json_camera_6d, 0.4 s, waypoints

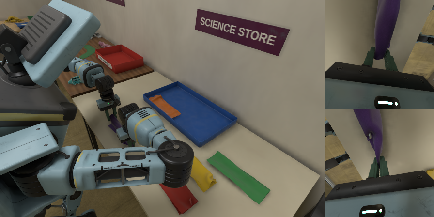R -148 172 861, -8 73 68, 84 -32 44, 5. L -283 50 1014, 2 83 55, -83 32 -45, 27. Base. Camera 714, 2 -79 -62
{"right": {"position": [-0.148, 0.172, 0.861], "rotation": [-0.541, -0.599, 0.590, 0.837, -0.321, 0.442], "gripper": 0.005}, "left": {"position": [-0.283, 0.050, 1.014], "rotation": [0.556, 0.450, -0.699, -0.831, 0.321, -0.454], "gripper": 0.027}, "base": [0.000, 0.000, 0.000]}

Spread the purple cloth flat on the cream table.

{"right": {"position": [-0.144, 0.175, 0.857], "rotation": [-0.541, -0.597, 0.592, 0.838, -0.321, 0.442], "gripper": 0.006}, "left": {"position": [-0.283, 0.049, 1.015], "rotation": [0.555, 0.449, -0.700, -0.831, 0.321, -0.454], "gripper": 0.024}, "base": [0.000, 0.000, 0.000]}
